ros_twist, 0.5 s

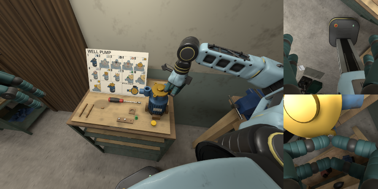R 376 -321 1009, 0 0 -100, 37 -93 0, 1, tips 19 -9 109, 19 9 109, -19 5 107, -19 -6 107. L 361 196 1205, 0 0 -100, 0 -100 0, 112, tips 19 66 131, 19 -66 131, -19 -66 131, -19 66 131. Base. Head -24 49. Camera 123 -33 1392, 60 -27 -75, -41 -91 0

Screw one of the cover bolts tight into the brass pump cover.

right_twist: {linear: {x: 0.003, y: 0.024, z: 0.002}, angular: {x: 0.00, y: 0.01, z: -1.21}}
right_gripper: {position: 0.000}
right_thumb: {thumb_x: 0.000, thumb_y: 0.003, thumb_z: -0.001}
right_index: {index_x: 0.000, index_y: -0.002, index_z: -0.003}
right_middle: {middle_x: 0.000, middle_y: 0.000, middle_z: -0.002}
right_ring: {ring_x: 0.000, ring_y: 0.000, ring_z: -0.002}
left_twist: {linear: {x: 0.001, y: 0.000, z: 0.000}, angular: {x: 0.00, y: 0.00, z: 0.00}}
left_gripper: {position: 0.112}
left_thumb: {thumb_x: 0.000, thumb_y: 0.000, thumb_z: 0.000}
left_index: {index_x: 0.000, index_y: 0.000, index_z: 0.000}
left_middle: {middle_x: 0.000, middle_y: 0.000, middle_z: 0.000}
left_ring: {ring_x: 0.000, ring_y: 0.000, ring_z: 0.000}
cmd_vel: {linear: {x: 0.000, y: 0.000}, angular: {z: 0.000}}
head: {pan: 0.00, tilt: 0.00}
